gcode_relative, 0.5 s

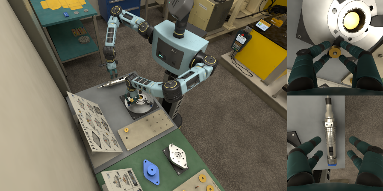R 317 -350 100, 0 0 -100, -36 -93 0, 59, tips 19 -38 131, 19 38 131, -19 37 131, -19 -38 131. L 364 -79 62, 0 0 -100, -21 98 0, 20, tips 19 18 131, 19 -18 131, -19 -22 132, -19 17 131. Base. Camera 845 428 1079, -45 -38 -81, -69 72 5

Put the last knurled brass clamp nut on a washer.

T1 G91 G1 X0.2 Y0.3 Z0.1 A0.0 B0.0 C0.0 S59.2
T2 G91 G1 X23.3 Y16.5 Z39.4 A-0.1 B-0.2 C27.6 S18.6
T2 M100 (middle) 0.0 2.8 -0.6
